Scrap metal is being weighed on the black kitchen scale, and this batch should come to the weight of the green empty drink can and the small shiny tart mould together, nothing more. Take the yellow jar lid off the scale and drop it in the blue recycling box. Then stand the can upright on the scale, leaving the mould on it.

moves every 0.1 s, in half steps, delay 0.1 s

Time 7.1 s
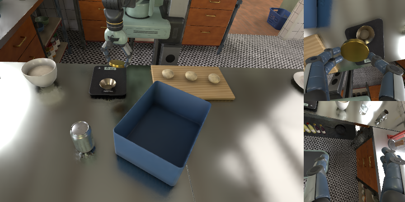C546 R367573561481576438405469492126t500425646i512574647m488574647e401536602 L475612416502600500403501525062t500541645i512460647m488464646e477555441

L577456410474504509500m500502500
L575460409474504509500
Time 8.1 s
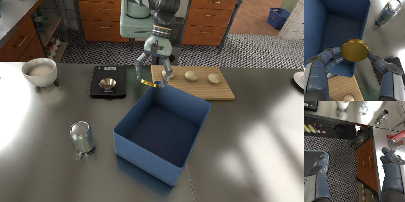C546 R367573561481576438405469492126t500425646i512574647m488574647e401536602 L509601372487591462405499532062t500541646i512460647m488464646e512550419

L550564411472502508500
L538580419472502508500t500497500
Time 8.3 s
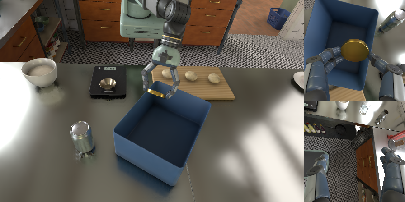C546 R367573561481576438405469492126t500425646i512574647m488574647e401536602 L515605363483588455406499533062t500541645i512460647m488464646e518554414

L523592436475502508500t500498500i500504500m500499500
L510594451478504507500
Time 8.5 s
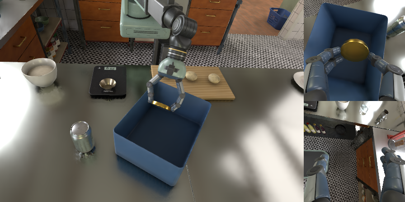C546 R367573561480576438405469492126t500425646i512574647m488574647e401536602 L519611354481583448406500534061t500541645i512460647m488465646e523562410

L502582467485502505500
L498564480m500501500
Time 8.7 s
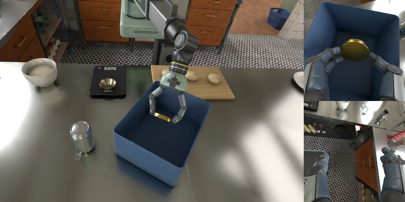C546 R367573561480576438405469492126t500425646i512574647m488574647e401536602 L520620349478579443406500535062t500541645i512460647m488464646e526571408

L495538490t500499500i500501500m500501500
Lt500501500i500499500m500499500
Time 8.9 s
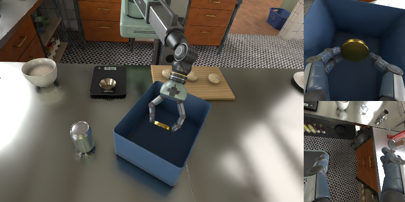C546 R367573561480576438405469492126t500425646i512574647m488574647e401536602 L520627347477577440407500536062t500541645i512460647m488464646e527578407

Lt500503500i500497500m500496500
Lt500505500i500495500m500494500
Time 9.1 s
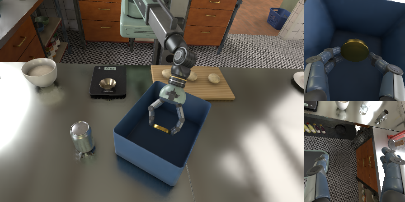C546 R367573561480576438405469492126t500425646i512574647m488574647e401536602 L520629346477577440406500535063t500542645i512459647m488464646e527580407

Lt500507500i500493500m500490500
Lt500504500i500496500
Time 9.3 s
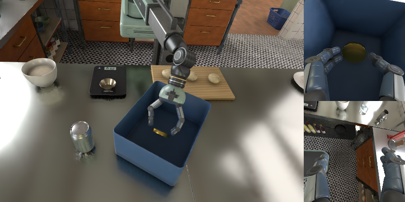C546 R367573561480576438405469492126t500425646i512574647m488574647e401536602 L520629346477577440406500535068t500544645i512457647m488461646e526580407

hold
hold
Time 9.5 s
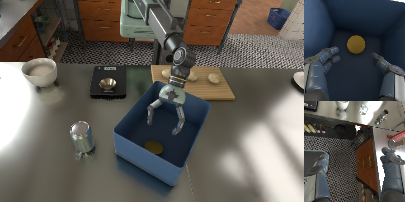C546 R367573561480576438405469492126t500425646i512574647m488574647e401536602 L520629346477577440406500535076t500548645i512453647m488455646e526580407

hold
hold
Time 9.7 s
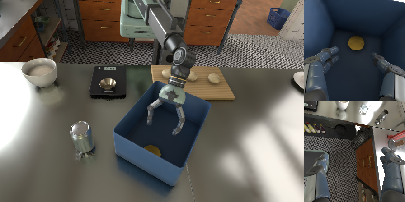C546 R367573561480576438405469492126t500425646i512574647m488574647e401536602 L520629346477577440406500535077t500548645i512453647m488454646e526580407

hold
L501470508t500508500i500492499m500491500
L498440517500502500500
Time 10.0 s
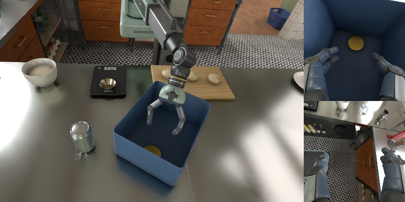C546 R367573561480576438405469492126t500425646i512574647m488574647e401536602 L520629346477577440406500535077t500548645i512453647m488454646e526580407

L491412526500504500500i500493500
L478398529500506500500
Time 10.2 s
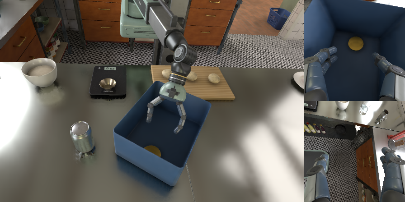C546 R367573561480576438405469492126t500425646i512574647m488574647e401536602 L520625347477577440407500536089t500554646i512448646m488447646e526576408

L458396530500508500500
L438402526500508500500
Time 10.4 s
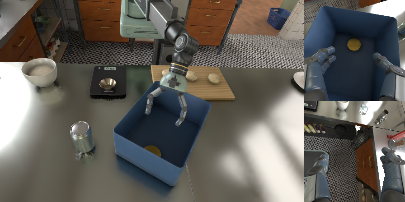C546 R367573561480576438405469492126t500425646i512574647m488574647e401536602 L519616350476577440407500537093t500555645i512445647m488445646e526569410

L415418522500508500500
L399436516500508500500
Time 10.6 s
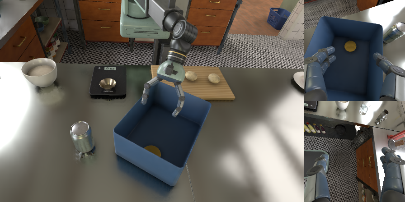C546 R367573561480576438405469492126t500425646i512574647m488574647e401536602 L514607352475577441408500539094t500556645i512445647m488445646e522562412

L387458512500508500500
L381474506500508500500
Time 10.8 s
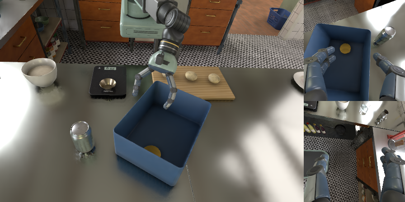C546 R367573561480576438405469492126t500425646i512574647m488574647e401536602 L505601354473577442409500542094t500556645i512445647m488445646e515557414

L380492502500508500500
L381506498500508500500
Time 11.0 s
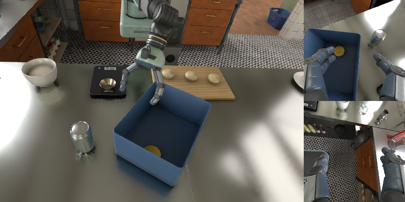C546 R367573561480576438405469492126t500425646i512574647m488574647e401536602 L494598354472577442410500544094t500556645i512445647m488445646e507555414

L382522494500508500500
R499498502 L384534491499508502500
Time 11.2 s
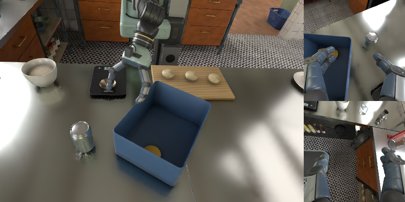C546 R367573561480576438405469492126t500425646i512574647m488574647e401536602 L484598354471577443411500546094t500556645i512445647m488445646e499555414

L394546486499508502500
L406556483500508500500
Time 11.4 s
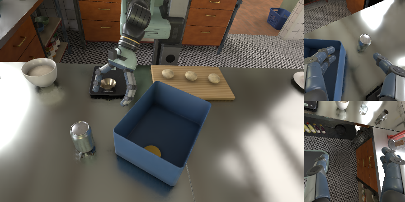C546 R367573561480576438405469492126t500425646i512574647m488574647e401536602 L473601353469577444412500548094t500556645i512445647m488445646e491557412

L431556483500506500500
L455550485500506500500
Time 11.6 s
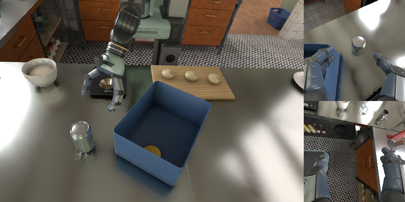C546 R367572561480576438405469492126t500425646i512574647m488574647e401536602 L464606351468577445414500550094t500556645i512445647m488445646e485561410

L477532490
L488518495
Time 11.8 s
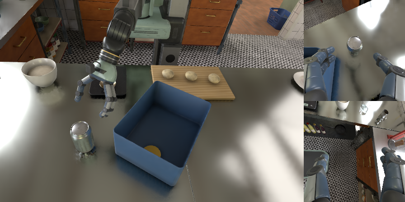C546 R367572561480576438405469492126t500425646i512574647m488574647e401536602 L459612350467577445414500552094t500556645i512445647m488445646e481566408

hold
L499502502
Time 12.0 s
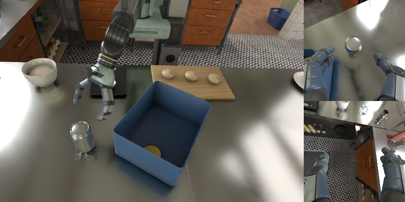C546 R367572561480576438405469492126t500425646i512574647m488574647e401536602 L458614349467577445415500552094t500556645i512445647m488445646e480567407

L499500502
hold
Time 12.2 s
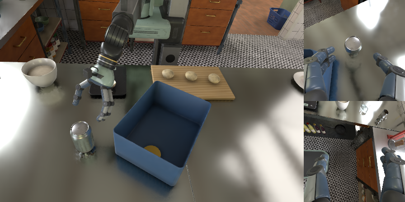C546 R367572561480576438405469492126t500425646i512574647m488574647e401536602 L458614349466577445415500552094t500556645i512445647m488445646e480568407

hold
hold
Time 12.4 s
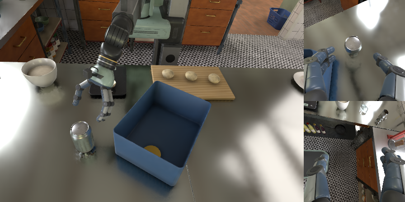C546 R367572561480576438405469492126t500425646i512574647m488574647e401536602 L458614349466577445415500552094t500556645i512445647m488445646e480568407

L497514492t500495500i500505500m500505500
L494532479
L489550470i500505500
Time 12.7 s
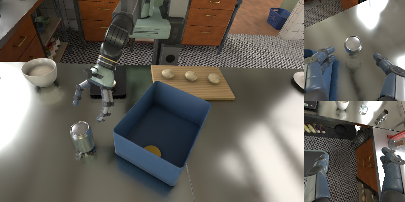C546 R367572561480576438405469492126t500425646i512574647m488574647e401536602 L458615349467577445415500552092t500555645i512446647m488446646e480569407

L485556466t500498500i500501500
L482560469i500501500
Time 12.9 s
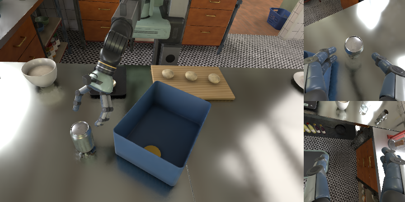C546 R367572561480576438405469492126t500425646i512574647m488574647e401536602 L457619346466577445415500552085t500551645i512449647m488449646e479572404

L481556470i500503500m500504500
L483548477t500502500i500501500m500501500
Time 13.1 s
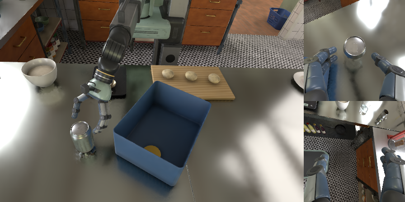C546 R367572561480576438405469492126t500425646i512574647m488574647e401536602 L455625343466577446415500552084t500551645i512450647m488450646e478577401

L486536483t500501500
L492520491t500499500
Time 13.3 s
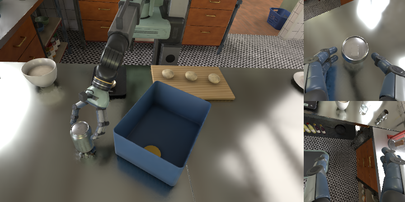C546 R367572561480576438405469492126t500425646i512574647m488574647e401536602 L454630340466577446415500552083t500551645i512451647m488451646e477581398

Lt500499500
hold
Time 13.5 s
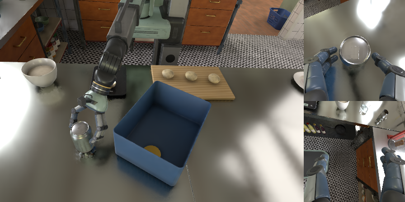C546 R367572561480576438405469492126t500425646i512574647m488574647e401536602 L453633339466577445415500552083t500551645i512451647m488451646e476583397

Lt500494500i500506500m500507500
Lt500488500i500512500m500513500
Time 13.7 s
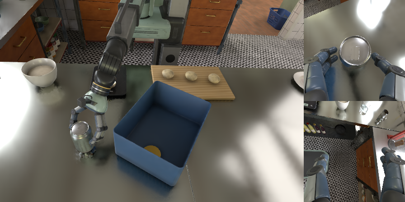C546 R367572561480576438405469492126t500425646i512574647m488574647e401536602 L453633339466577445415500552083t500551645i512451647m488451646e476584397

Li500512500m500513500
Lt500492500i500505500m500505500
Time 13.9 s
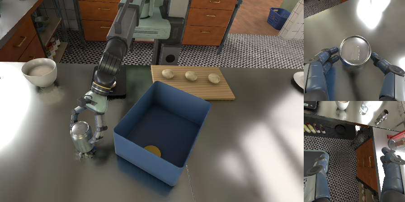C546 R367572561480576438405469492126t500425646i512574647m488574647e401536602 L453633339466577445415500552072t500545645i512456647m488457646e476584397

Lt500501500i500505500m500505500
Lt500498500i500502500m500502500
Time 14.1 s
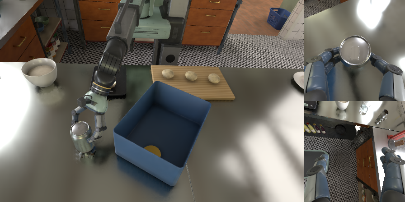C546 R367572561480576438405469492126t500425646i512574647m488574647e401536602 L453633339466577445415500552062t500541646i512461647m488462646e476584397

Lt500493499i500505499m500505500
Lt500488498i500507499m500507499
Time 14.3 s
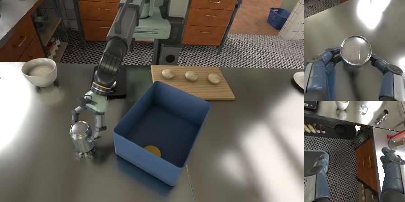C546 R367572561480576438405469492126t500425646i512574647m488574647e401536602 L453633339467577445415500552062t500541646i512462647m488463646e476584397

L499496502m500508499
L499486502t500488499i500509499m500510499
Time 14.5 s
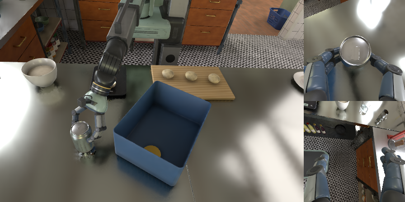C546 R367572561480576438405469492126t500425646i512574647m488574647e401536602 L453633339467577445415500552060t500539645i512462647m488463646e476584397

L499472502t500488499i500510499
L499456502
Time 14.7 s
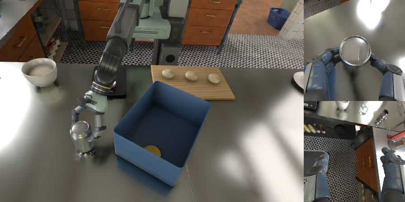C546 R367572561480576438405469492126t500425646i512574647m488574647e401536602 L453632339466577445415500552059t500539645i512463647m488464646e476583397

L499444502
L499438502
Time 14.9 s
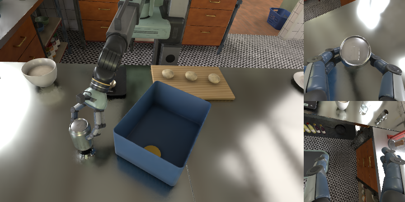C546 R367572561480576438405469492126t500425646i512574647m488574647e401536602 L453628339467577445415500552059t500539645i512463647m488464646e476580397

L499442502
L499460502
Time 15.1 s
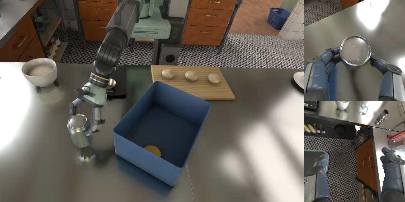C546 R367572561480576438405469492126t500425646i512574647m488574647e401536602 L453623339467577445415500552059t500539645i512463647m488464646e476576397

hold
hold
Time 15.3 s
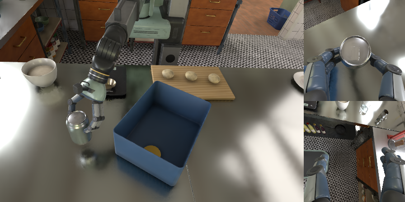C546 R367572561480576438405469492126t500425646i512574647m488574647e401536602 L453619339467577445415500552059t500539645i512463647m488464646e476572397

hold
L502492523499508502500
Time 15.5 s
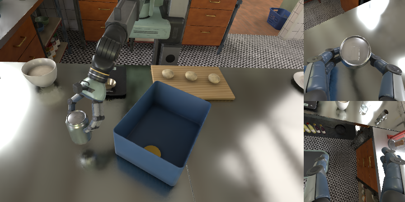C546 R367572561480576438405469492126t500425646i512574647m488574647e401536602 L453619339467577445415500552059t500539645i512463647m488464646e476572397

L505486546499518502500
L508482570500528500500
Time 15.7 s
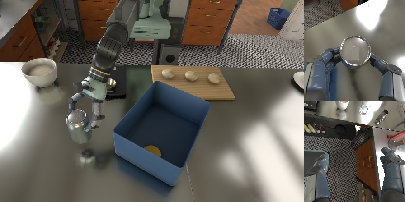C546 R367572561481576438405469492126t500425646i512574647m488574647e401536602 L453619341465576446416500555059t500539645i512463647m488464646e476572398

L509482584500536500500
L509484594500540500500
